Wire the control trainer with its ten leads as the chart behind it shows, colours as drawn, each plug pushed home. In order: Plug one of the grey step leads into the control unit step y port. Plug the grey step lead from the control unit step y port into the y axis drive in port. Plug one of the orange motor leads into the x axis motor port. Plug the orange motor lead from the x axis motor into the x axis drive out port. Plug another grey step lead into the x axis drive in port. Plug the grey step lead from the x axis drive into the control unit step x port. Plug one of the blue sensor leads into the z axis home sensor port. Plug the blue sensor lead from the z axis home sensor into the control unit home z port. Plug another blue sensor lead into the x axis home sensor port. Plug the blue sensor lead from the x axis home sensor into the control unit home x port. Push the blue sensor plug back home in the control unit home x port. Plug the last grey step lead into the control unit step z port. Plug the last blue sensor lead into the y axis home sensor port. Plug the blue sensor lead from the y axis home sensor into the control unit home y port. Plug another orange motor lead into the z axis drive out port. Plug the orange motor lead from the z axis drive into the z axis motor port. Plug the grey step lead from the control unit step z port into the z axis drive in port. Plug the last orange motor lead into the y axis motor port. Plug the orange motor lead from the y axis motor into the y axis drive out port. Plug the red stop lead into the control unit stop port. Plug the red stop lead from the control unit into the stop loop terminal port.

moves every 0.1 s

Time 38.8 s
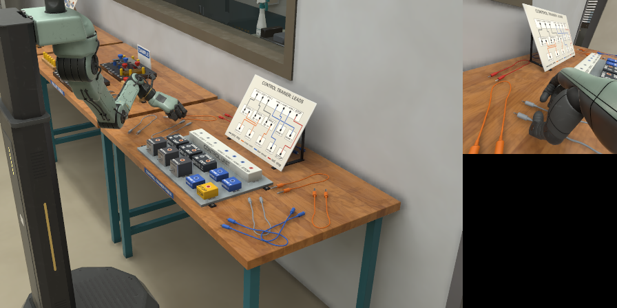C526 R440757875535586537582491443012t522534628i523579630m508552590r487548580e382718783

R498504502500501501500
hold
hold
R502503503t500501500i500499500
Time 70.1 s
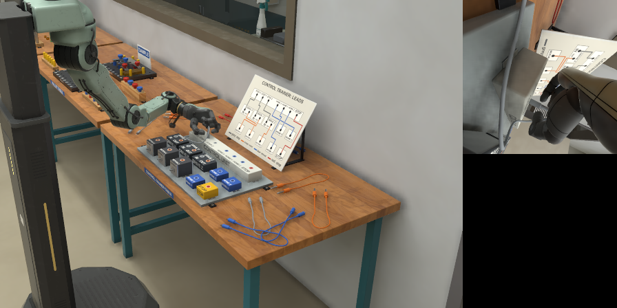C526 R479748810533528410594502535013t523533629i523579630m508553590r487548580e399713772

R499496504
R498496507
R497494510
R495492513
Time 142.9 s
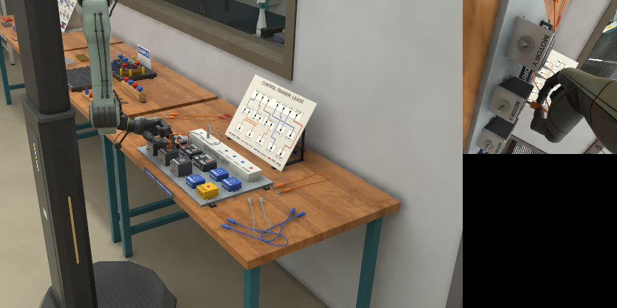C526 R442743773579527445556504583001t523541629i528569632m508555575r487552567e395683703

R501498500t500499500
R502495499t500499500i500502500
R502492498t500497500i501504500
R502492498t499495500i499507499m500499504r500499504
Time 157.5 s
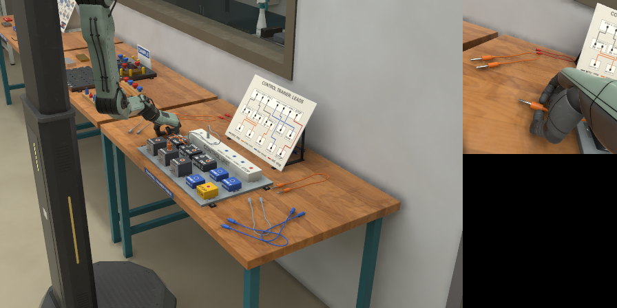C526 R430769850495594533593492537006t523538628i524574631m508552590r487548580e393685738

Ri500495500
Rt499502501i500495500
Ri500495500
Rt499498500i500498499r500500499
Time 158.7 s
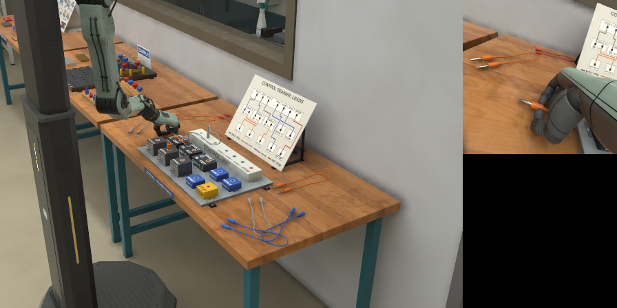C526 R430769850496594533593491536001t523540628i524568630m508552581r487549571e393685738

R501497500t501510496i502490494m500501497r500501497
R501495500t501509497i502491496m500501497
R500493500t500506498i501494497m500501497r500501498
R500491499t500504499i500495498r500501498
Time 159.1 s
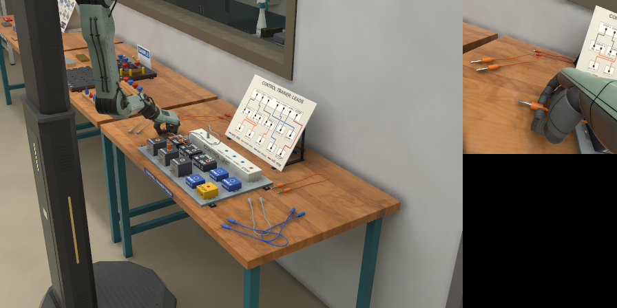C526 R431767850496594533593491537001t522540628i525568631m508553577r487550569e393685737

R500490499r500502498
R500490500i501495497
R500491501t501505498
R500493501
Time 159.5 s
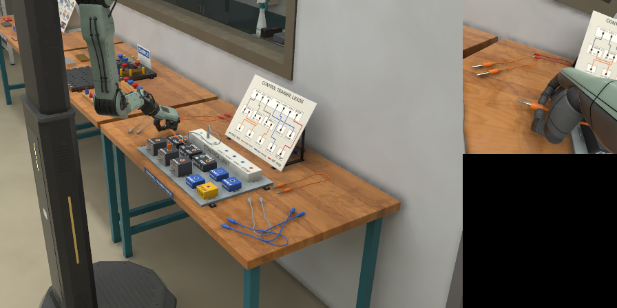C526 R431762850496594533593491537002t522540628i525568631m508554576r487552567e393685736

R500495500
hold
hold
hold
R500495499t501507498i501493497
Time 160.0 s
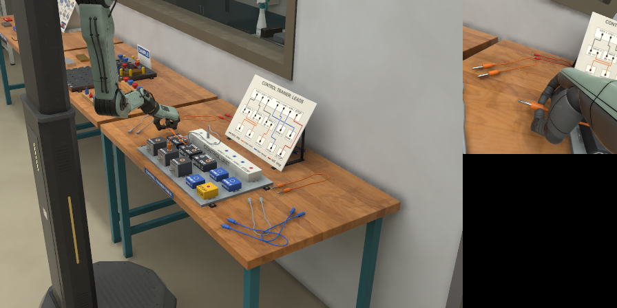C526 R431761850496594533593491537002t522540628i525568631m508554576r487552567e393685735

R501489498t501507497
R503481493i501493496
R505474488
R508469483498500499500t501508497i501492496
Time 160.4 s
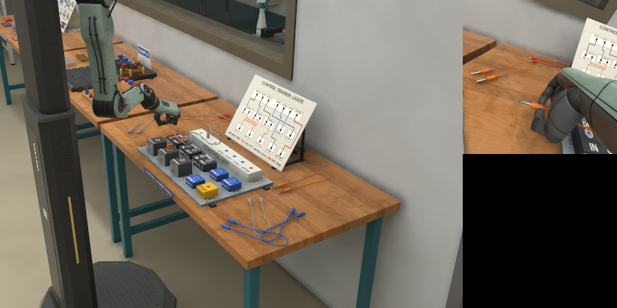C526 R432753847496594533593491537001t522540628i524568631m508554576r487552567e392686730

R510468479496499498500t502509496i502490495
R511471478494498497500t502511495i502489494
R511476478491498495500t502513494i503488493
R510481480488498493500t502514494i503487492
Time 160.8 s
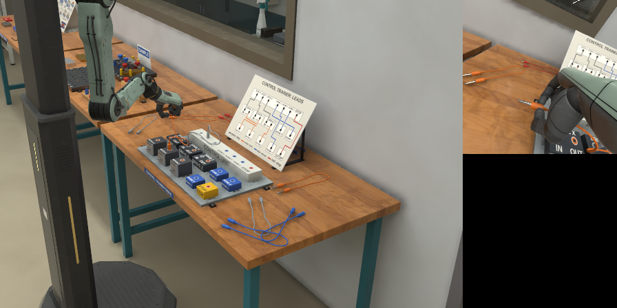C526 R437740837500597525591490539001t523541628i525568631m508554576r487552567e391686723

R508486483486498492500t502515493i503485491
R506490486484497491500
R506491488484497491500
R506492488484497491500
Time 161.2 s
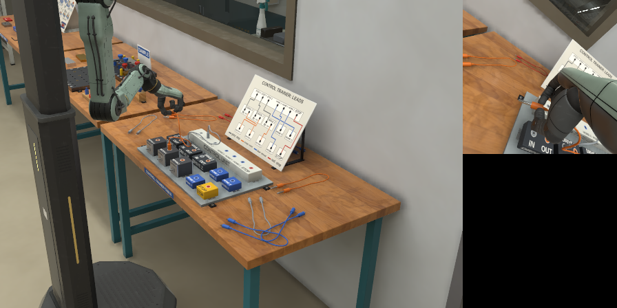C526 R440735829512599504588487545001t522541628i524568631m508554576r487552567e391686725

R506493488484497491500
R505494489484498491500t503513494i503487493
R505494490484498491500t503514493i503486492
R505495490484497492500t502515493
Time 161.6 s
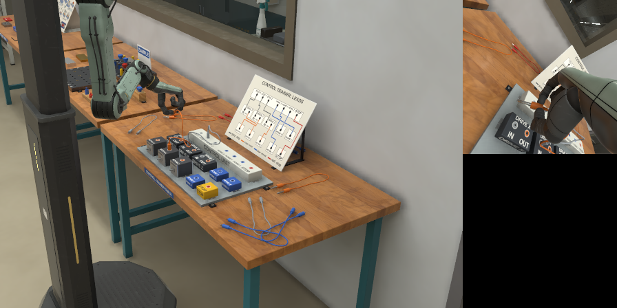C526 R443732823526595481584487552001t523541628i528568631m508554576r487552567e392686729

R505495491485497492500t502514493i500487492m500500499
R504496491485497491500t502509496i498491495
R504496490484497491500t502507497i497493496
R504496491484497491500
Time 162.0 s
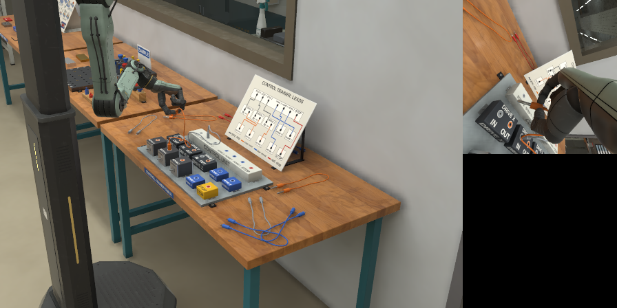C526 R446730819538585464581488558001t523541628i527568631m508554575r487552567e392685733

R504496492485497491500
R504497491485497492500i500493497
R503497491485498492500i501493497
R503497492485498491500
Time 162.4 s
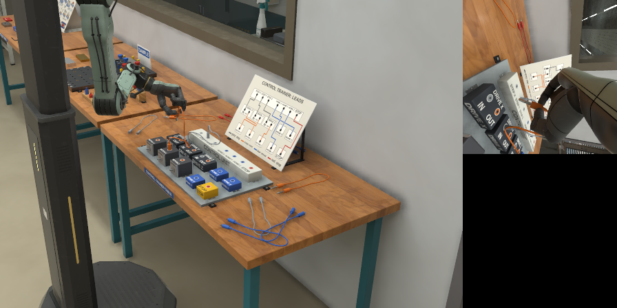C526 R448727814552567447576492564001t523541628i524568631m508554575r487552567e392685736

R504498493485497491500
R503500493485497492500t501507497
R502502493486498493500i501493496
R502508494489498494500
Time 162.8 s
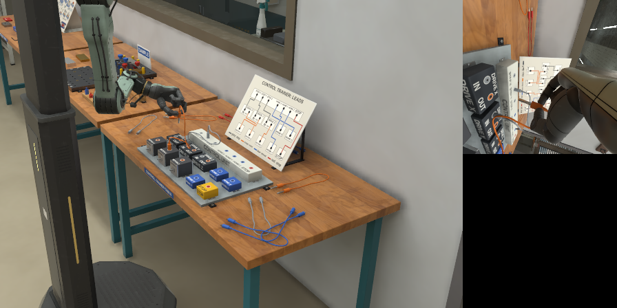C526 R450726810561546436573498568001t523541628i525568631m508554575r487552567e392685739

R502513496492498495500
R501516498495499497500
R501516499t501508497i502492496
R500513499t501509496i502491495
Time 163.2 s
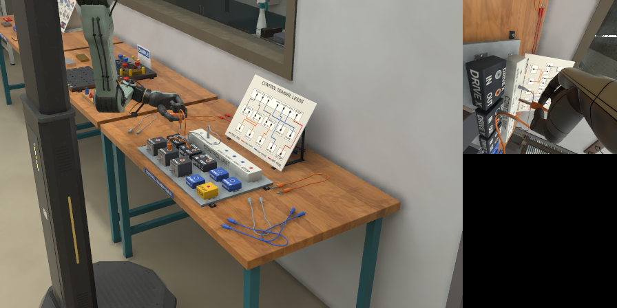C526 R451732809565537434572500570001t523541628i525568631m508554575r487552567e391684741

R500508499t501508496
R500505500t501507497i501493496
hold
hold
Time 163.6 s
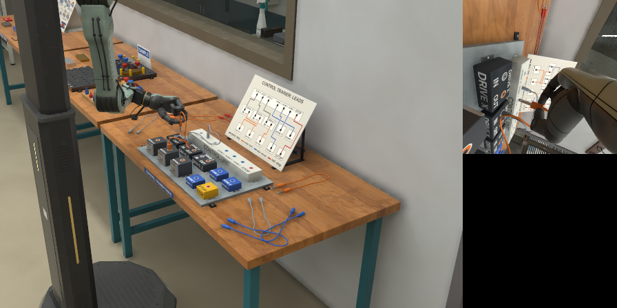C526 R451735808565538434572500570001t523541628i525568631m508554575r487552567e391684742

hold
R500503500
R500506499500500499500
R500509499500500498500
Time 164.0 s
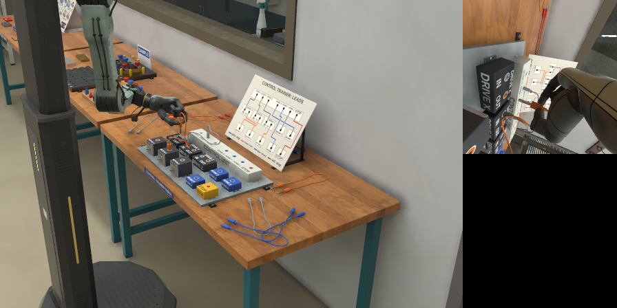C526 R451737808565537434572499570001t523541628i525568631m508554575r487552567e391684742

R500512499
R500513499501500499500
R500513498501500498500
R500510499
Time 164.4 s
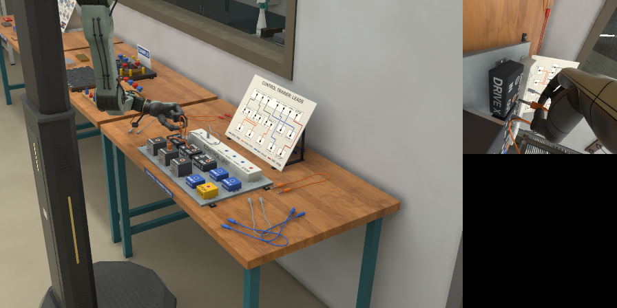C526 R451742808566536434572497570001t523541628i525568631m508554575r487552567e391684744

R500507500
R500505500
R500504500
R501504500
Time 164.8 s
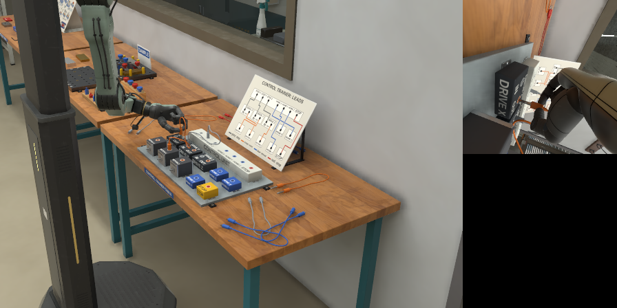C526 R451744808566536434572496570001t523541628i525568631m508554575r487552567e391683746

R501504500
R500503500
R500502500
hold
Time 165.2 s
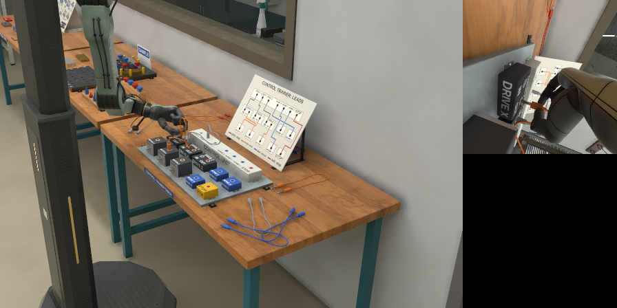C526 R451746808566536434572497570001t523541628i525568631m508554575r487552567e391683746

hold
hold
R500501499
R499502500
R499503500
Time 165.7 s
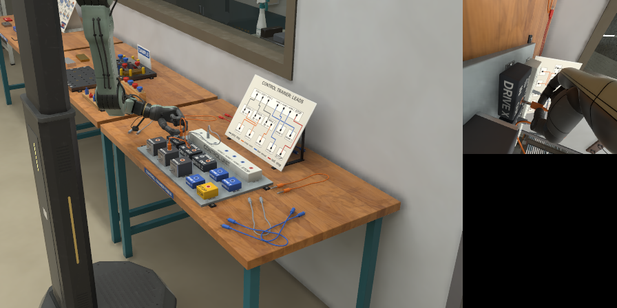C526 R451746808566536434572497570001t523541628i525568631m508554575r487552567e391683746

R500504500
R500506499
R500507499i501492496
R500506499t502509496i502490495
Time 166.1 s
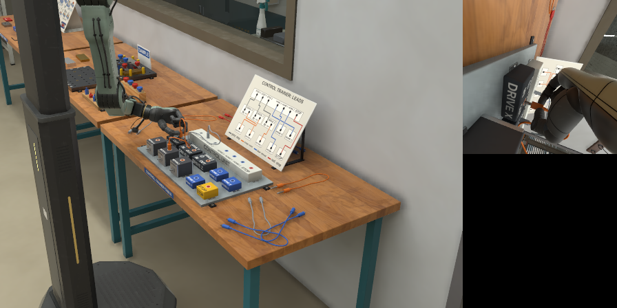C526 R451748808566536434572496570001t523541628i524568631m508554575r487552567e391683748

R500504500t502511496i502489494
Rt502512495i502487493
R500502499t502513494i502486492
Rt502515493i503485491
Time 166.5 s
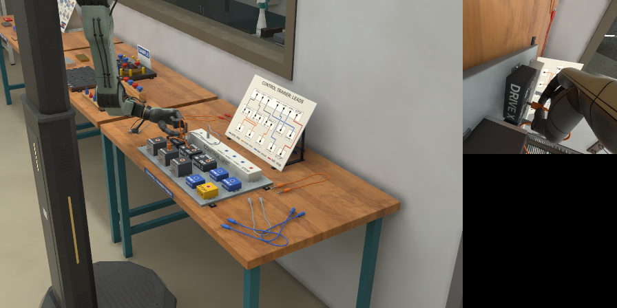C526 R451749808566536434572496570001t522541628i524568631m508554575r487552567e391683748

Rt503515493
hold
Ri500484490
Rt501511495i498487492
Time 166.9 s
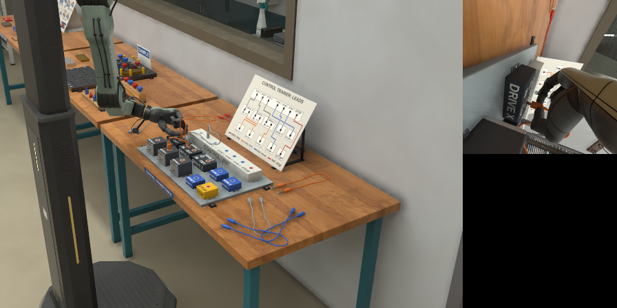C526 R451749808566536434572496570000t523542628i528568631m508554575r487552567e391683748

R500501500t501504498i500496498
R501499500t501500500i503500501
R501498500t501500500i504501501
R500498499t500499500i501501500
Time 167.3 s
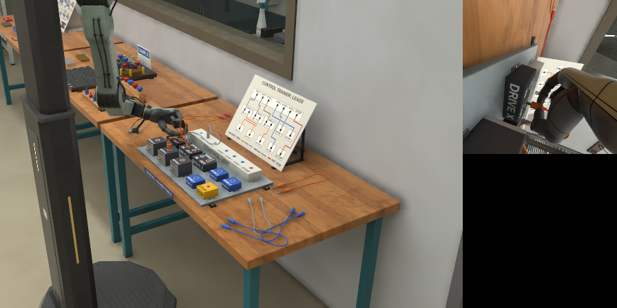C526 R451748808566536434572496570002t523540628i528569632m508554575r487552567e391683748

R500495499i501501499
R500492499t500497499i501503499
R500491498t500496500i501503499
R501493498t500497500i500503500m500500502r500499501
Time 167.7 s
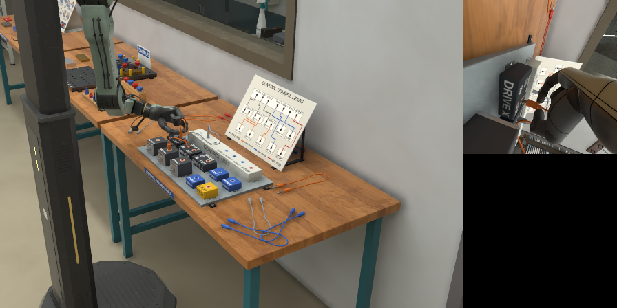C526 R451746807566536434572497570006t523537627i529572631m508554575r487552567e391684746

Rt499500501i497503500m500499507r500498506
R500499500t499502501i496502500r500496508
Rm500500507r500497508
Ri498500500m500500507r500499506
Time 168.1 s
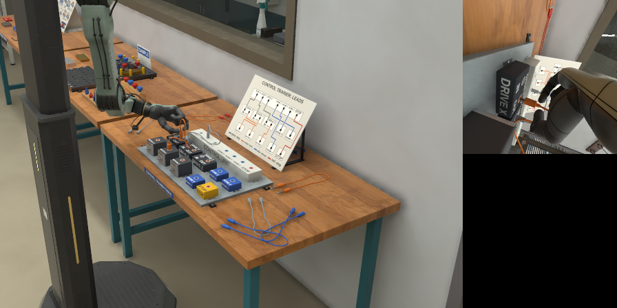C526 R451745807566536434572497570007t522538629i526575631m508553583r487548575e391684745

Rt500501500i498498500m499500507r500500505
Rt500504500i499495500
Rt500504500i500495500m500500502
Ri501494500
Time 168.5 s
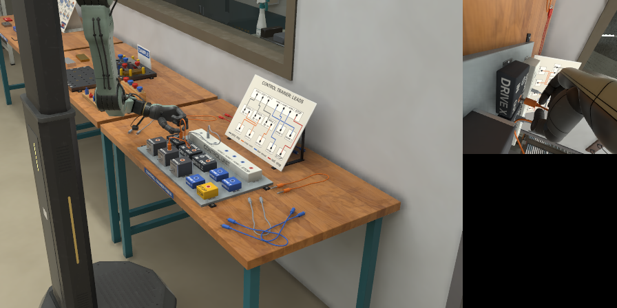C526 R451745807566536434572497570001t522541629i524571631m508553589r487548580e391684745

Rt500503500i501494500
Rt500503500i501494500
Rt500503500i500495500
Rt500504500i500500499
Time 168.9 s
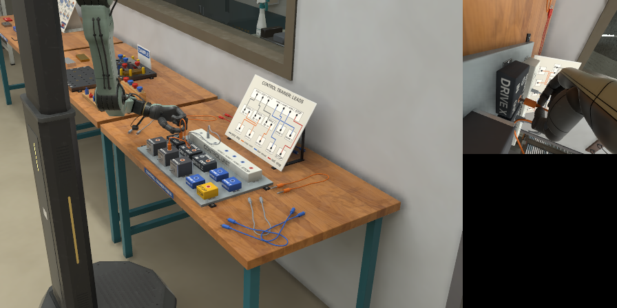C526 R451745807566536434572497570000t522543629i525565632m508553590r487548580e391684745

R500500500t501503498i501495497r500501499
Rt501510494i502489493m500500497r500501497
Rt502515491i503483490m500499496r500500496
Rt503517490i504483489m500500496r500500496
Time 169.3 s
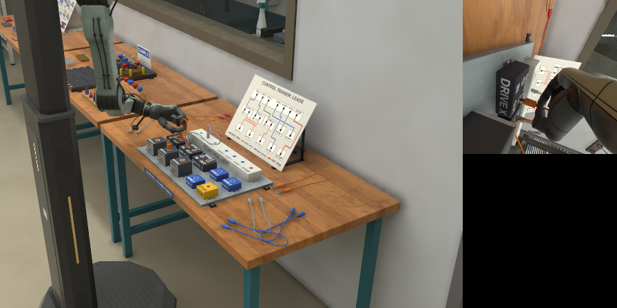C526 R451745807566536434572496570000t522545628i525564630m508552587r487549577e391684745

Rm500500496r500500497
R500501500t502516491m500500496r500500497
R500502500m500500496r500500497
R500504500m500500496r500501497
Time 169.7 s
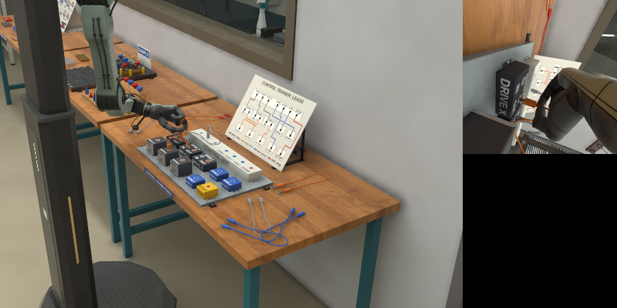C526 R451745807566536434572496570000t522546628i525564630m508552582r487549573e391684745

R500506500m500500496r500501497
R500508499
R499509498m500501497r500501497
R499510498
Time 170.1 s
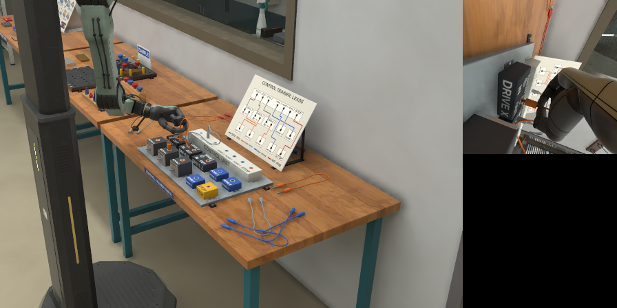C526 R451746807566537434572496570000t520546627i525564630m508553578r487550570e391683746

R500511498
R500510498t504515492m500501499r500501499
R500509498
R500509497
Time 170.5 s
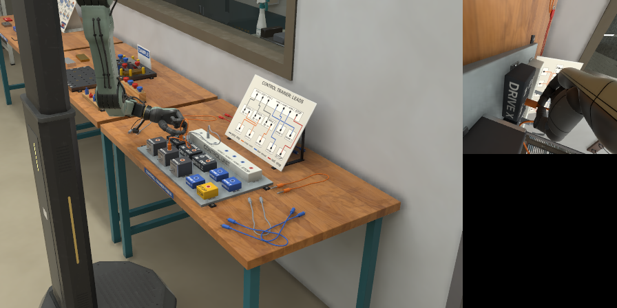C526 R451748807566537434572496570000t520546627i525564630m508554576r487551568e392683747

R500510497
R500511497
R500510497
R500510497
hold
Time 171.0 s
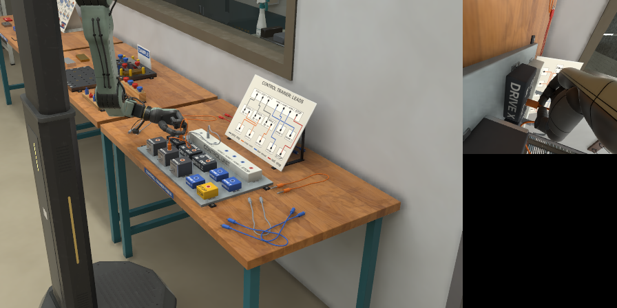C526 R451749807566537435572495569000t519547627i525565631m508554576r487551568e392683748

hold
Rt505512494i503485491m500499501r500500501
Rt505503499i501497496m500499506r500498505
R500509497t503491502i499510499m500500507r500500508
Rt502488502i498514500m500498508r500498510
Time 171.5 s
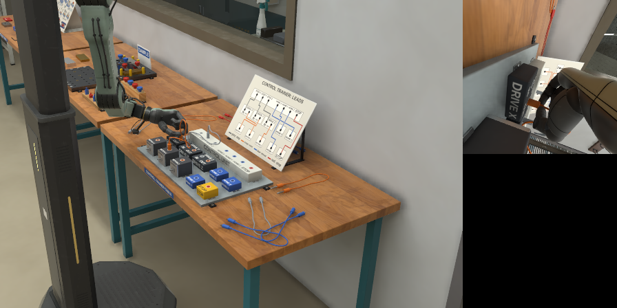C526 R451750807566537435572496570001t521542628i524572630m508553582r487550574e392683747

Rt502486502i498513501m500500503r500498507
Rt502492501m499500506
Rt501498500i500501500
Rt500501500m500500504
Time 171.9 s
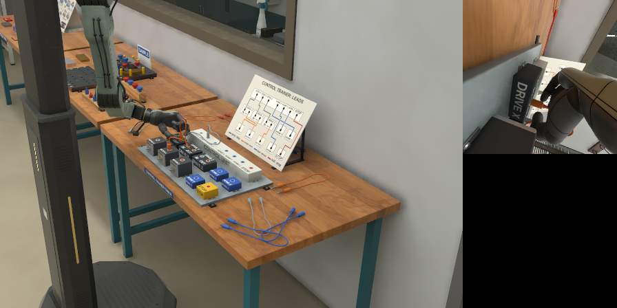C526 R451751806566536434572496570015t523532629i523581630m508553589r487548579e392683748

hold
R501499501i500499500
R500497501
R500496501
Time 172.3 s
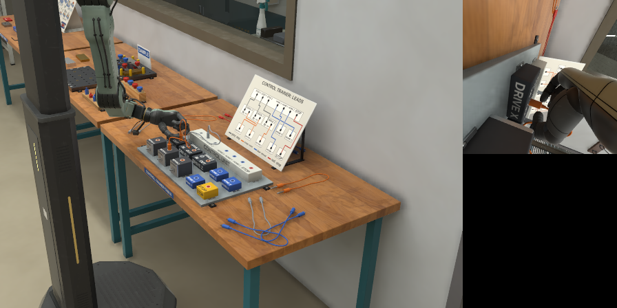C526 R451750807566536434572497570013t522533629i523579630m508553589r487548579e392683748

R499496501
R499497502
R497497504
R495495506
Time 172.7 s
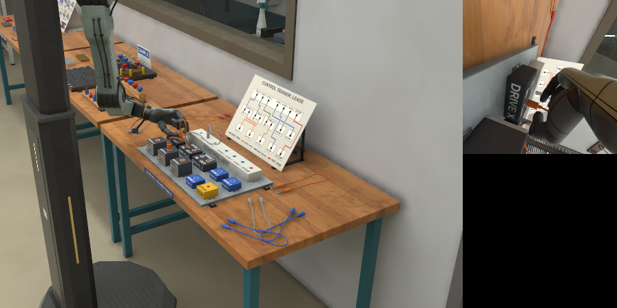C526 R451749808566536434572497570013t522533629i523579630m508553589r487548579e391683748

R492493508
R490490510
R489485512
R489479512
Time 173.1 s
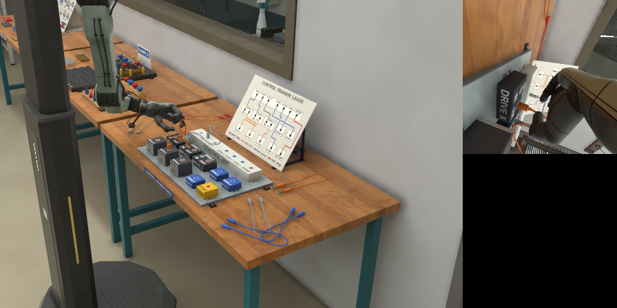C526 R446743813566536434572496570013t522533629i523579630m508553589r487548579e390682750

R490472510
R492465507500499501500
R494462505499498502500
R494461505498496504500
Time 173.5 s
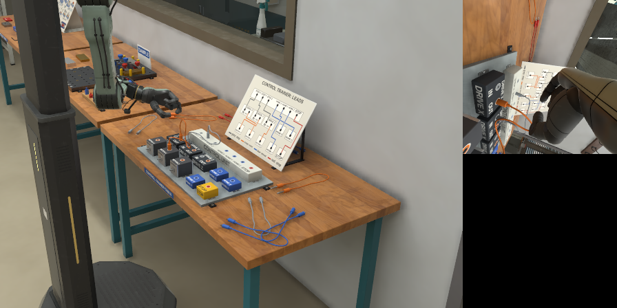C526 R442727816567538436570499572013t522533629i523579630m508553589r487548579e390683747

R494465505498494507500
R493471506497493510500
R492476507497491512500
R491480507497490513500
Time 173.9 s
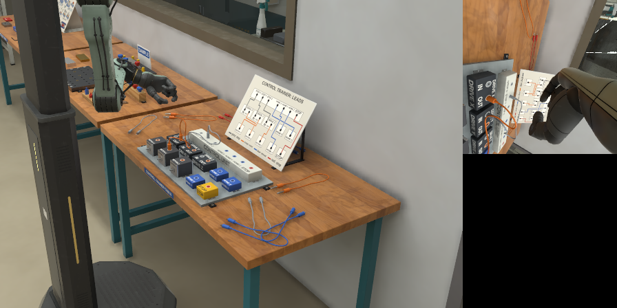C526 R439716819567547443559512580013t522533629i523579630m508553589r487548579e390684742

R491483507497489513500
R491486507497489513500
R491488508497489513500
R490489508497489514500
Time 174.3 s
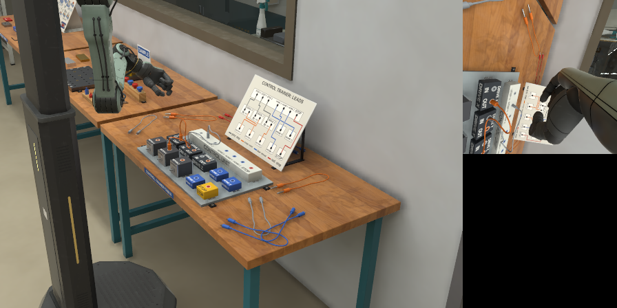C526 R435710823566558452540527588013t522533629i523579630m508553589r487548579e390685740

R490490508497489514500
R491491508497490514500
R491492507496490514500
R491492507497490514500
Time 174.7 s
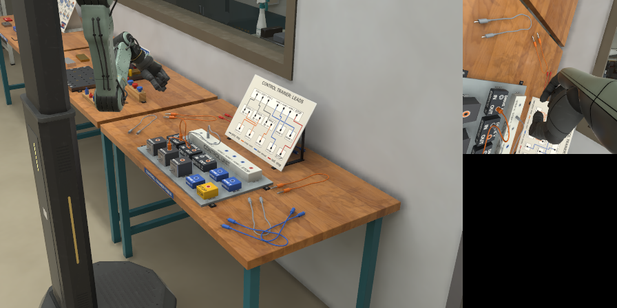C526 R430707826561568458521537591013t522533629i523579630m508553589r487548579e391684743

R491493508497490514500
R491494507497489514500
R492494507497489514500
R492494507497490514500
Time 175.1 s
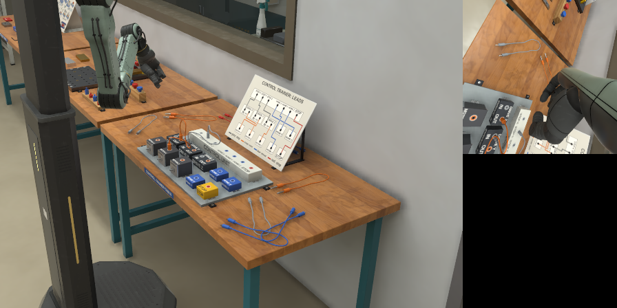C526 R425704830551579465494544590013t522533629i523579630m508553589r487548579e393683747

R493496506498491512500
R495497505498492510500
R496498503498494508500
R497498502499497505500
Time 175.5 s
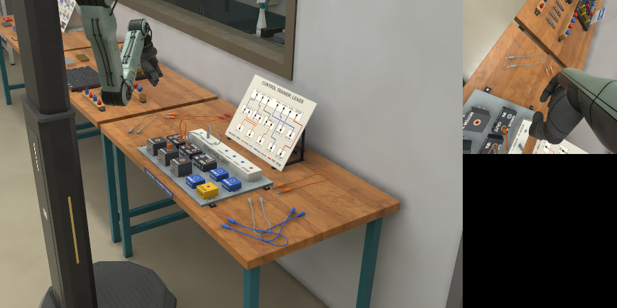C526 R423703832543584468478545587013t522533629i523579630m508553589r487548579e396682752

R499499501499499503500
hold
R500500500
hold
hold
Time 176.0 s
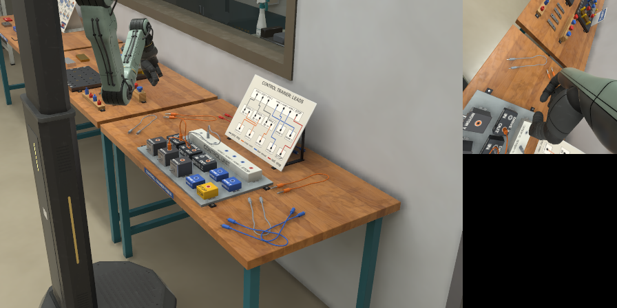C526 R423703832542585467477545586013t522533629i523579630m508553589r487548579e396681753

B504500500
B514500500
B523500500
B525500500
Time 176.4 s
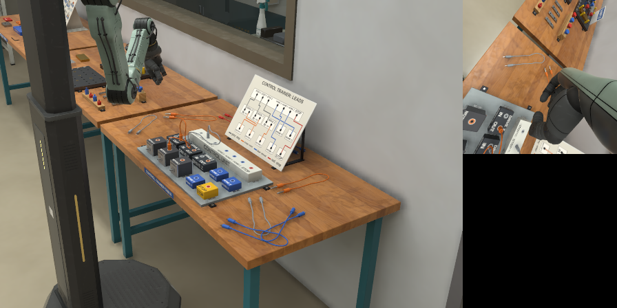C526 R428703836542585468477545586013t522533629i523579630m508553589r487548579e401681756

B518500500
hold
hold
hold
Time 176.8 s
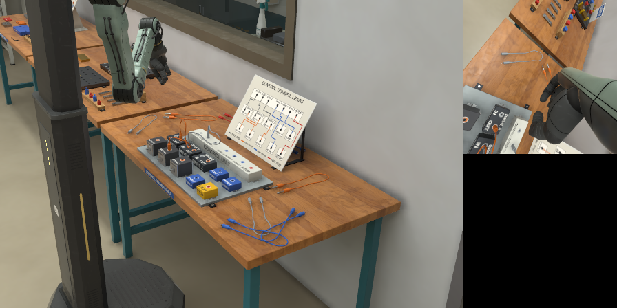C526 R431703837542585467477545586013t522533629i523579630m508553589r487548579e405681758

hold
hold
hold
hold
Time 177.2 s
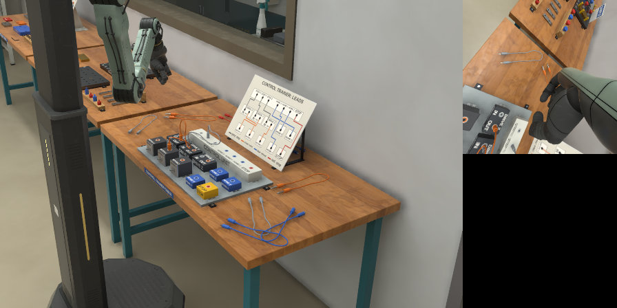C526 R432703838542585467477545586013t522533629i523579630m508553589r487548579e405681758

hold
hold
hold
R501502501
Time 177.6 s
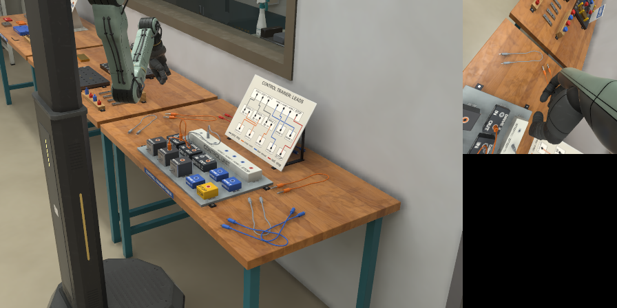C526 R431703837542585467477545586013t522533629i523579630m508553589r487548579e405681758

R500506500e500506500
R499512499e500513500
R500517499e500518500
R501522500e500520499
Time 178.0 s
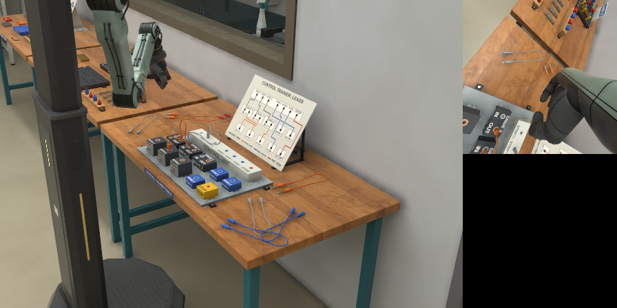C526 R431709837542585467477545586013t522533629i523579630m508553589r487548579e405686758

R501526501e500521498
R500523500e500521499
R499522500e500521499
R499520500e500520500
